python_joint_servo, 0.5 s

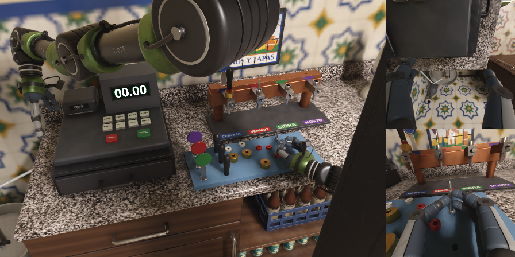R joints 0 -20 77 120 -48 -41, 481 -152 967, 100 -1 -7, -1 -100 0, 3, tips 0 -9 145, 12 11 146, -12 10 146. L joints 35 63 23 -28 -116 -48, 579 627 1150, 0 0 -100, -99 12 0, 126, tips 0 75 145, 12 -74 147, -12 -74 147. Torso joints 825. Base. Camera -289 327 1687, 79 -15 -60, -21 -98 -4
right.servo_j([0.006, -0.343, 1.337, 2.100, -0.835, -0.716])
right.gripper.move(0.003)
right.move_thumb(0.000, -0.009, 0.145)
right.move_index(0.012, 0.011, 0.146)
right.move_middle(-0.012, 0.010, 0.146)
left.servo_j([0.610, 1.105, 0.408, -0.496, -2.019, -0.832])
left.gripper.move(0.126)
left.move_thumb(0.000, 0.075, 0.145)
left.move_index(0.012, -0.074, 0.147)
left.move_middle(-0.012, -0.074, 0.147)
torso.move(0.825)
base.move(0.000, 0.000, 0.000)

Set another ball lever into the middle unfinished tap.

right.servo_j([0.037, -0.394, 1.535, 1.950, -0.801, -0.518])
right.gripper.move(0.000)
right.move_thumb(0.000, -0.003, 0.142)
right.move_index(0.012, 0.007, 0.144)
right.move_middle(-0.012, 0.005, 0.144)
left.servo_j([0.610, 1.105, 0.407, -0.496, -2.018, -0.832])
